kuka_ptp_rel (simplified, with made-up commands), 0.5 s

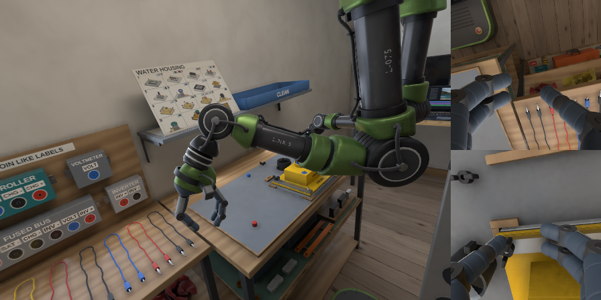R joints 19 -7 89 19 -39 153, 484 -334 69, 10 -1 -100, -99 5 -10, 36, tips 0 -29 146, 12 24 146, -12 24 146. L joints 41 -17 131 -20 -79 -153, 299 457 263, -1 1 -100, 33 94 1, 32, tips 0 25 145, 12 -24 147, -12 -24 147. Torso joints 807. Base. Camera -73 655 586, 74 -58 -35, -65 -74 -16

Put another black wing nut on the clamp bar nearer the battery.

R: PTP_REL {A1 -0.49, A2 -0.73, A3 0.81, A4 -0.72, A5 0.01, A6 1.20}
R: GRIP(21.1)
R: SET_thumb({thumb_x 0.0, thumb_y 4.4, thumb_z -1.3})
L: PTP_REL {A1 0.22, A2 -0.03, A3 0.01, A4 0.17, A5 0.09, A6 -0.16}
